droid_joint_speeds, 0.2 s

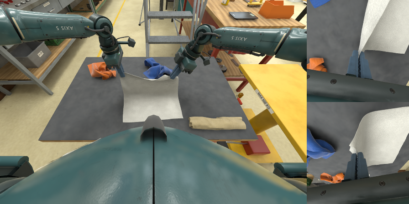R joints 93 34 -104 82 -66 61 120, 531 -94 920, -1 43 -90, -99 -16 -7, 2. L joints 102 32 -113 83 -72 69 -44, 534 150 930, 1 -13 -99, -100 -1 -1, 2. Torso joints 382. Base. Head 0 54. Camera 102 0 1300, 58 0 -81, 0 -100 0

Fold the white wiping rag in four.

[-0.09, -0.09, 0.01, -0.20, 0.01, -0.01, -0.12, 1.00, -0.10, -0.08, 0.00, -0.19, -0.01, -0.03, -0.10, 1.00, 0.000, 0.000, 0.000, 0.00, 0.00, 0.00]
